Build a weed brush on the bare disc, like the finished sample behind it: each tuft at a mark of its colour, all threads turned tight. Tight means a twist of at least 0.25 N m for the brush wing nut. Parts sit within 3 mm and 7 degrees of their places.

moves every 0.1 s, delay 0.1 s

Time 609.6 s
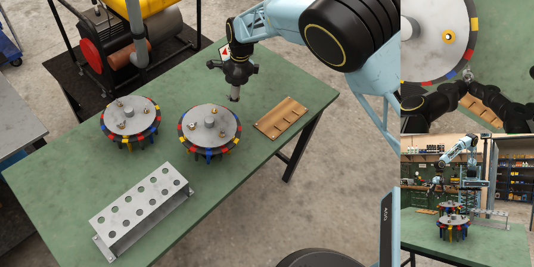C554 R524704436501600507525493597000t500489675i530594676m500511677r470600675e553567343

R467509484502509499500
R479511490
R491507496
hold
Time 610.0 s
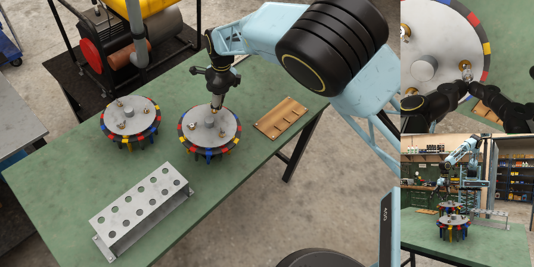C554 R517708433503600508530492595000t500489675i530594676m500511677r470600675e547572338

hold
hold
R500500500
R500503500
R500507499
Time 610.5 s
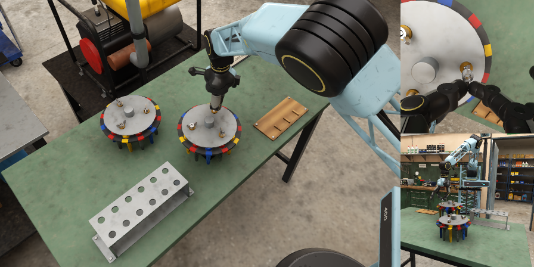C554 R517708433503600508530492595000t500489675i530594676m500511677r470600675e547572338

R500509499501500500500
R500508500
R500507500
R500506500
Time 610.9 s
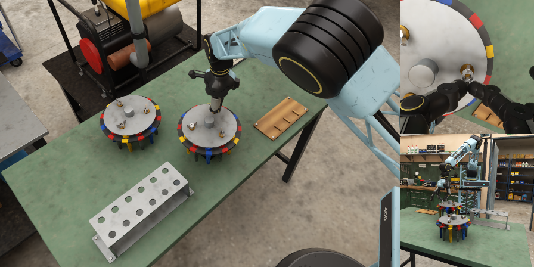C554 R517711432503600509530491595000t500489675i530594676m500511677r470600675e546573339

R500505500
R500503500
R500502499500504500500
R499502498500512500500
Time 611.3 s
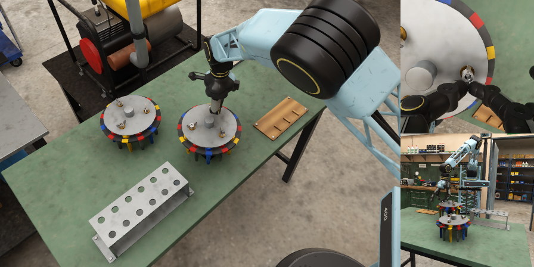C554 R517712433503600509530491595000t500489675i530594676m500511677r470600675e545574339

R498502498500518500500
R498502497499520500500
R498501497499521500500
R498502498500521500500
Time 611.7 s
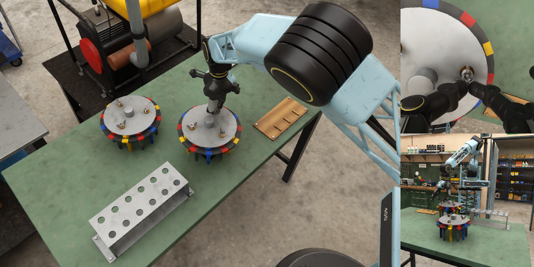C554 R516712432504600507555492583000t500489675i530594676m500511677r470600675e542577336

R497502497500521500500
R497502498500521500500
R497501499500520500500e489513492
R497501498500520500500
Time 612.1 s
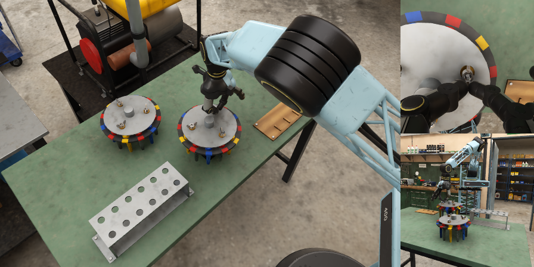C554 R515712431506600506575491566000t500489675i530594676m500511677r470600675e538581333

R497501498500521500500
R497501499500521500500
R497501499500520500500
R496501499500520500500
